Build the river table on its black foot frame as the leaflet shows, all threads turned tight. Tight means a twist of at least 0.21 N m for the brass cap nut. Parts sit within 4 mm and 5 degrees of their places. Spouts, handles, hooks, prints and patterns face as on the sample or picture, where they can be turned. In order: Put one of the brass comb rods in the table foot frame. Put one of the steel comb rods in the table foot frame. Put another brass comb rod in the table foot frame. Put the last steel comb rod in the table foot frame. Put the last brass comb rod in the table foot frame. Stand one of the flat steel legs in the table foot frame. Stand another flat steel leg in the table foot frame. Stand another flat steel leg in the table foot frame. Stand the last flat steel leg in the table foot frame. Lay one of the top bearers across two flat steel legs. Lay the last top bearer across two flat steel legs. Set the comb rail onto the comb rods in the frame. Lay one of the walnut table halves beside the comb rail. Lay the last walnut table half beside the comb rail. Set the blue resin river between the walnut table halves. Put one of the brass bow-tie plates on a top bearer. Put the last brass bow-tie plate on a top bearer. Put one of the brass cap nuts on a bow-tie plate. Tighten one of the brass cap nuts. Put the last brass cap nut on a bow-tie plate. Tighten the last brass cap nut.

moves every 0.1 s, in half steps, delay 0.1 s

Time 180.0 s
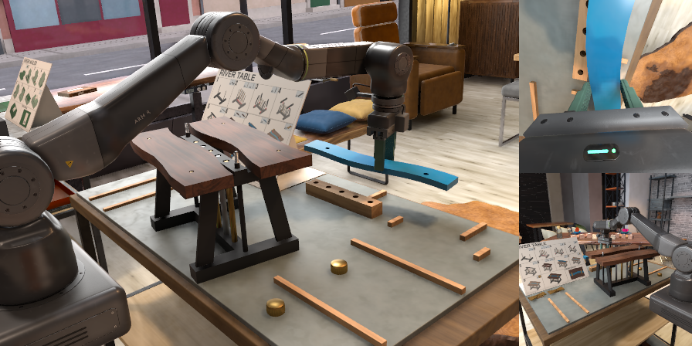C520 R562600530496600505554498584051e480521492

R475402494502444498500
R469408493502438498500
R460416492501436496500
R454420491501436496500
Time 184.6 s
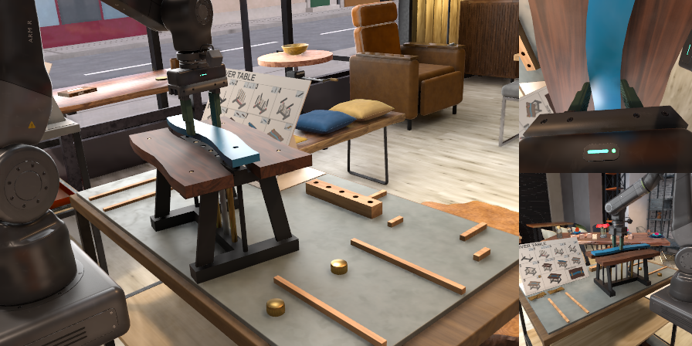C520 R465570510503600501420503440051e409457457

R498506498503500493500
R498506498
R497504496
R497502496498500502500
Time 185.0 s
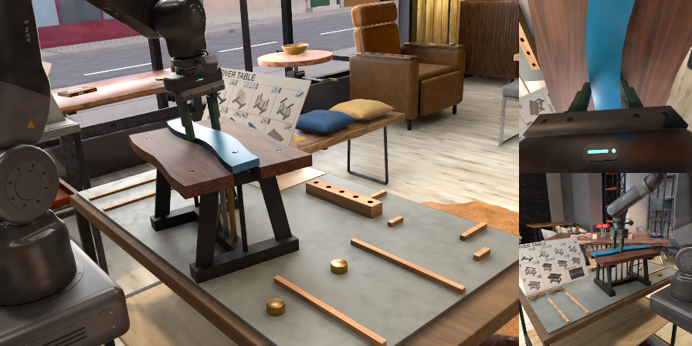C520 R465572510507600503420507440051e409456457

R500502498497500507500
R500504500495500509500
R500506500495500507500
R502508500497500505500
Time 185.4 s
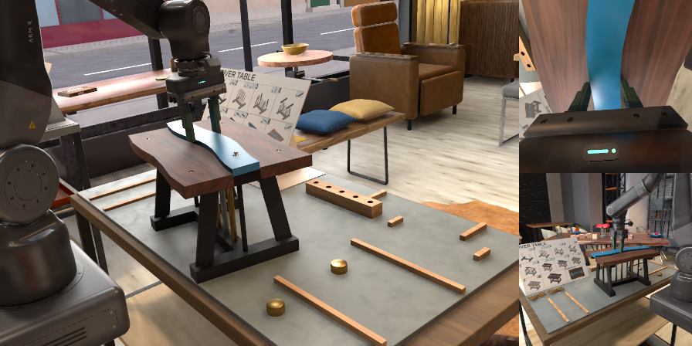C520 R465573510502600501420502440051e411457460

hold
R500500498
hold
hold
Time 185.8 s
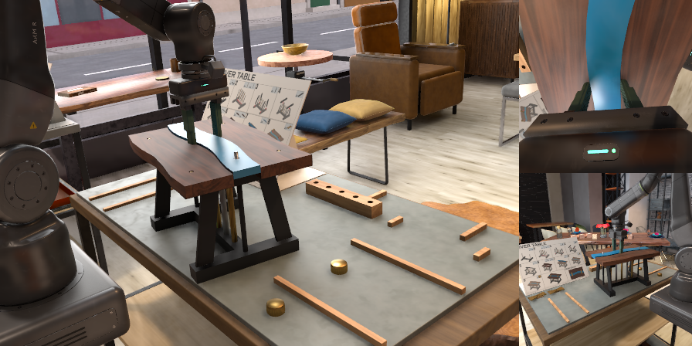C520 R465574510500600500420500440051e412458461

R500498498500500500510
hold
hold
hold
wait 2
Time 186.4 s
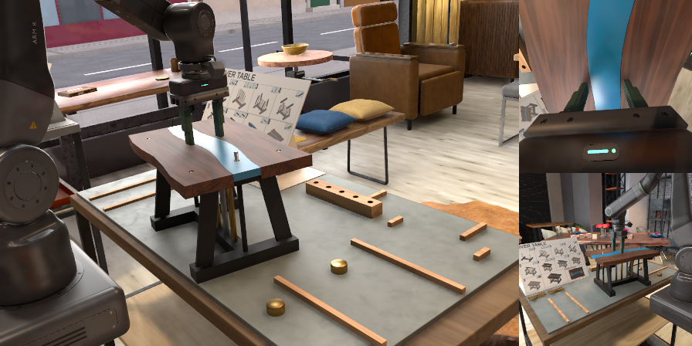C520 R465574510500600500420500440061e412458461

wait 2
R498484500
R497466507500500500485
R490460524
R483466549
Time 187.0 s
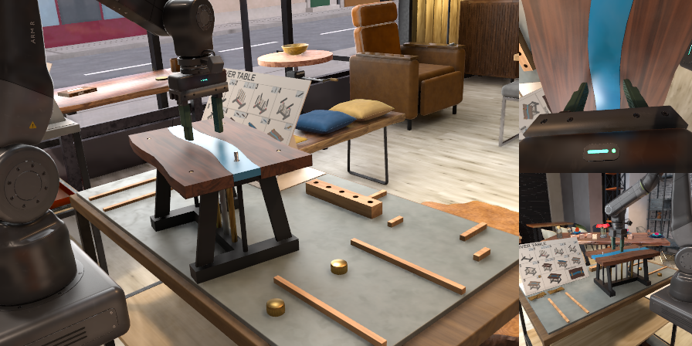C520 R465569511500600500420500440061e410457459

R475478575
R470490592500498500500
R467500600500496500500
R467506602500496500500
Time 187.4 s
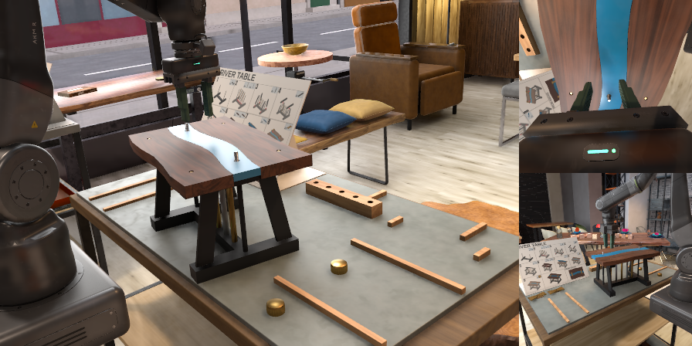C520 R460565526500600500420500440046e410458465

R467510600500496500500
R467514600502496502500
R469516598502496502500
R469516598502496500500
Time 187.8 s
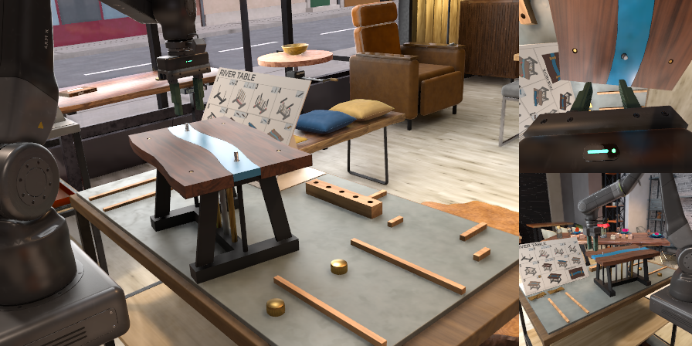C520 R453568549500600499422500437046e411464480

R467518598502494500500
R467520596
R469524596500496500500
R471526596500496500500
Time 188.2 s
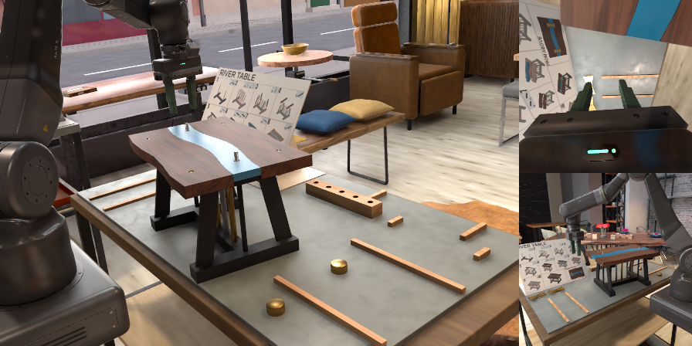C520 R446572571500600500424500435046e410473496

R470532594502496500500
R470536592502496502500
R470540590502496502500
R471548588502494500500
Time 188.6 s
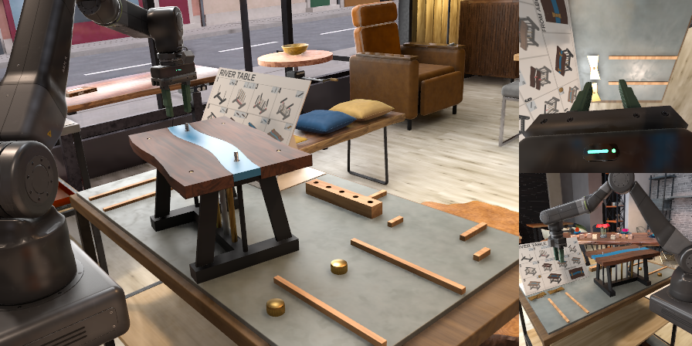C520 R439579593500600499426500432046e409486513

R474556581
R476564577502496500500
R478574566502496500500
R480582556502496500500
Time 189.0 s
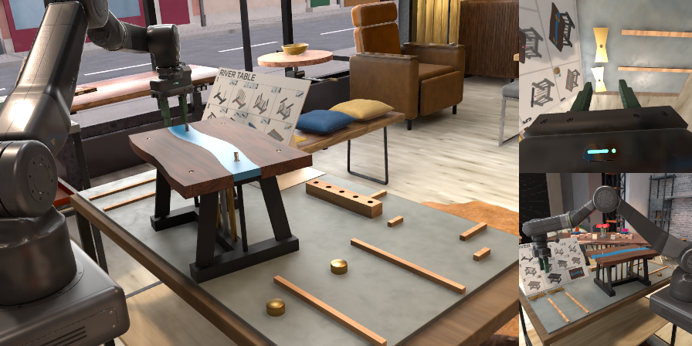C520 R433592612500600499429500430046e407505528

R484588541
R490586528
R496570515
R499550504
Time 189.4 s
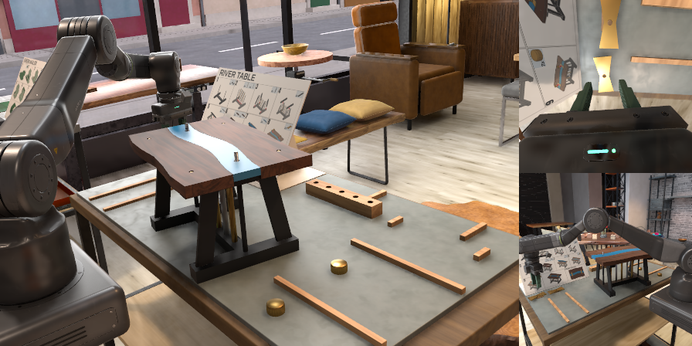C520 R430614623500600499430500429046e405526539

R500532498
R500518498500498500500
hold
R500500498
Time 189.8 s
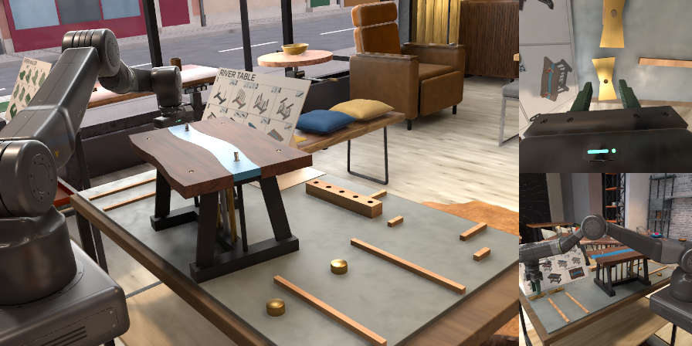C520 R430620623500600499431500428046e405530540

hold
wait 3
R501496496
hold
R499496496
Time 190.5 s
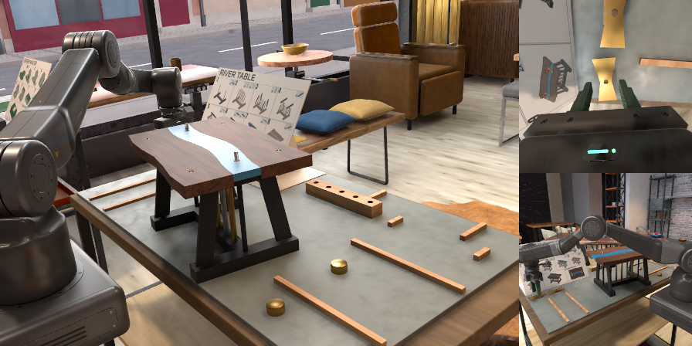C520 R430620623500600500431500428046e405529540

hold
hold
R500510498
R497520496
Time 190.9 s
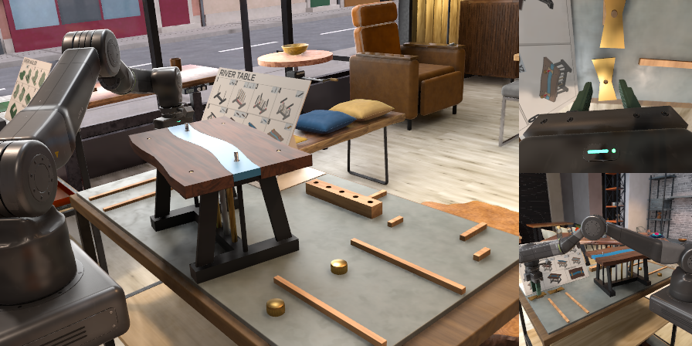C520 R430620623500600500431500428046e405529539

R497522496
R500514498
R500508498
hold
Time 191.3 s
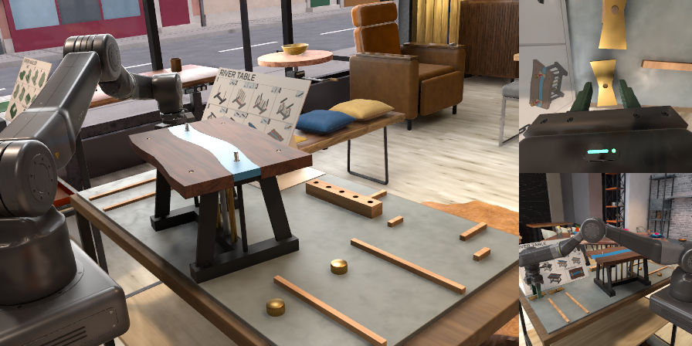C520 R430625623500600500431500428046e405532540

hold
R500496498500500500460
R502496498500500502460
R501498496502500502460
hold
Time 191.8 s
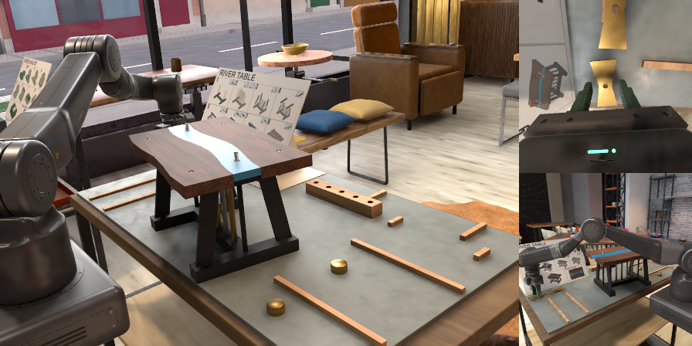C520 R430625623500600499431500428046e405532540

R498498498500500498466
hold
R500498498
hold
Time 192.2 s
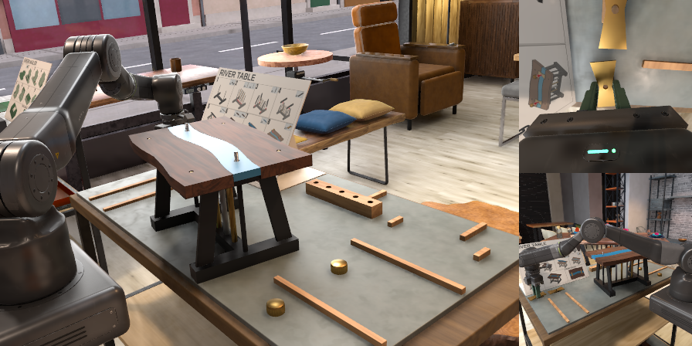C520 R429625623500600500431500428025e405532540

hold
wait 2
R499482496
R499462496
R500436490500494500500
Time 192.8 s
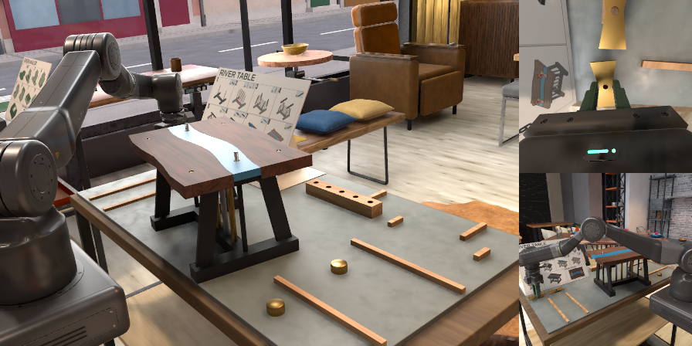C520 R430622623500600500431500428025e405529540

R503420481500484500500
R509410464500468500500
R512410449500454500500
R516416437500448500500
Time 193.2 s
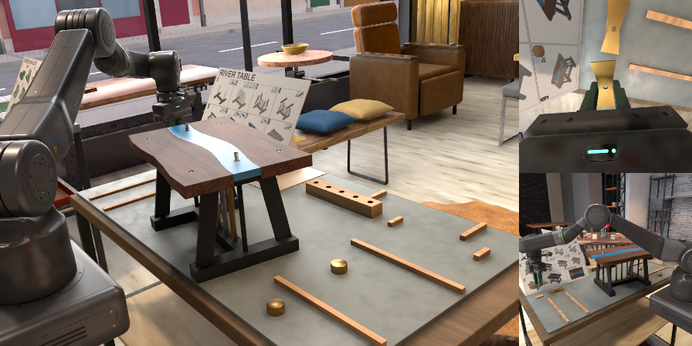C520 R431603616500600500449500414025e406512532

R517424427500444500500
R520432418500444500500
R521438412500444500500
R522444409498442500500
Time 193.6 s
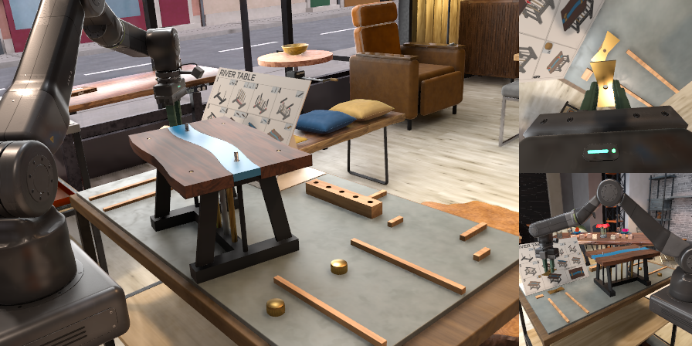C520 R435590601500600501484501401025e407496522

R522448407498442500500
R524454407500444498500
R526456405500446498500
R523458403500456500500
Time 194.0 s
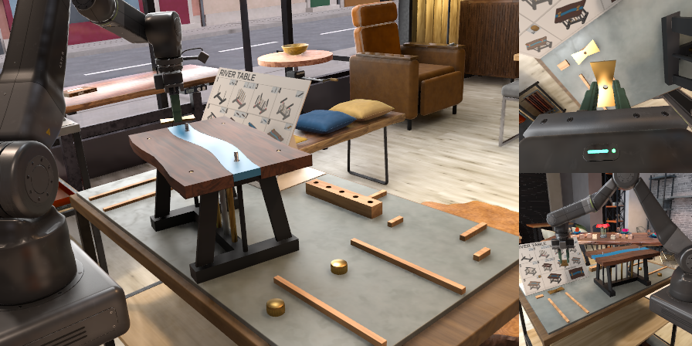C520 R440580581501600501527501404025e409480506

R523460401498470500500
R525462401498484500500
R525464401
R525466401
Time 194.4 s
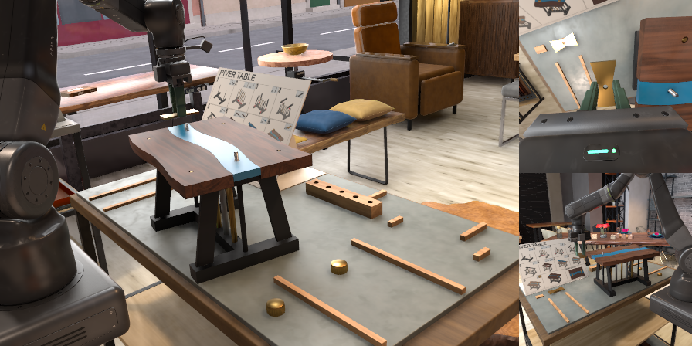C520 R446571560500600500546500411025e409468489

R523468401
R522474407
R520482418
R515496441
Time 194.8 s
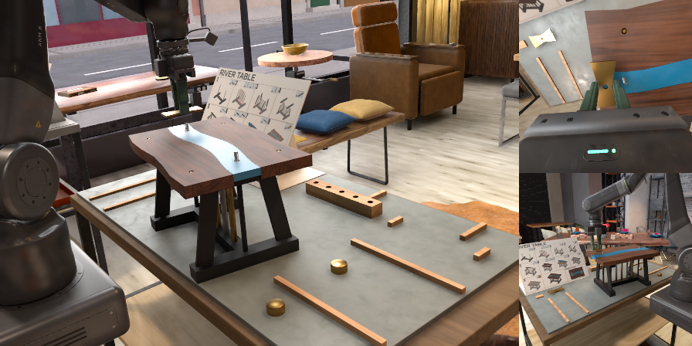C520 R451565537500600500545500411025e408460470

R510504462
R505508479
R503510491
R500508498
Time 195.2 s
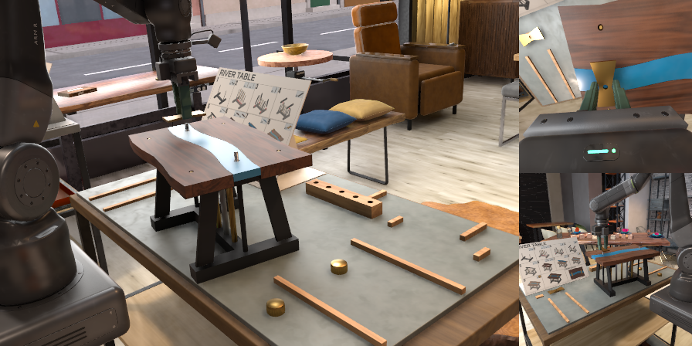C520 R452567532500600500545500411025e408459467

R500504500
hold
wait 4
R498500498
hold
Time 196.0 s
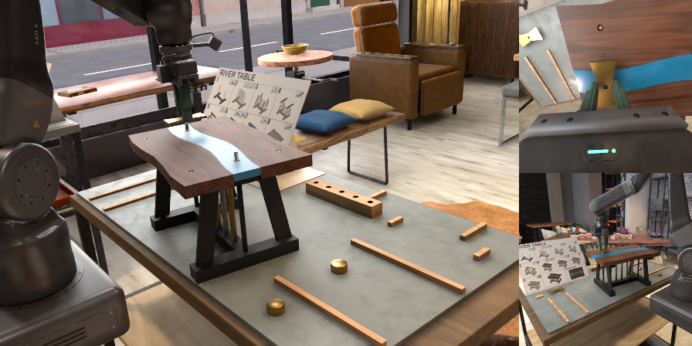C520 R453568532500600500545500411025e408459468

hold
hold
R500500498
R502504498
R502508498
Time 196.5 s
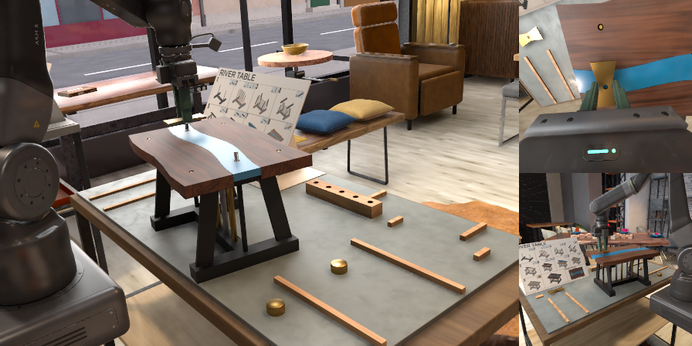C520 R453569532500600500545500411025e409459468

R502508498
R500508500
R500508498
R500510498
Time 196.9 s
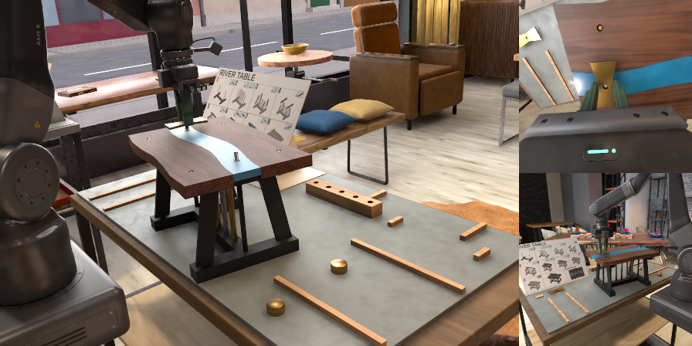C520 R453571532500600500545500411025e409460469

R500510498
R500510498
R500510498
R500508498
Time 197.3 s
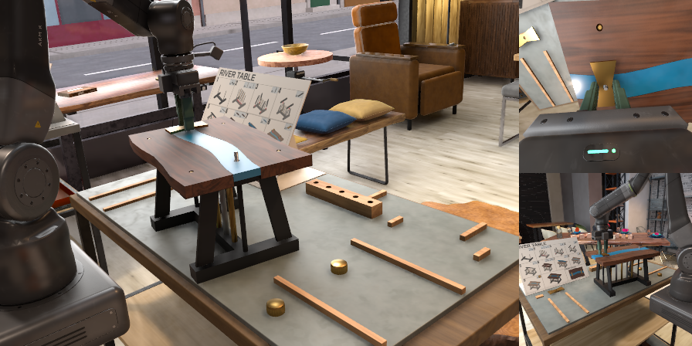C520 R453573532500600500545500411025e410460470

hold
hold
R498500498500500500510
hold
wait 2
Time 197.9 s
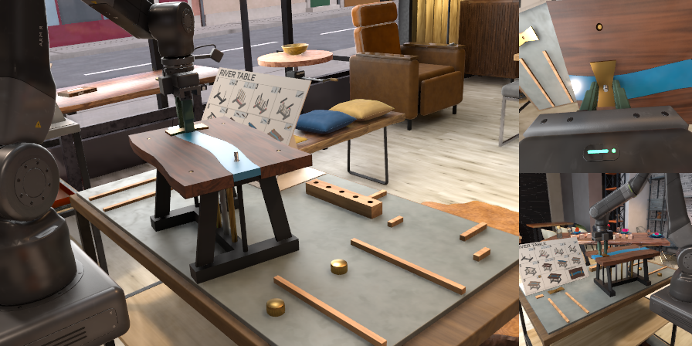C520 R453574532500600500545500411031e410460471

R500500498
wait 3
R500482498
R498466502500500500511
R497460519500502500500
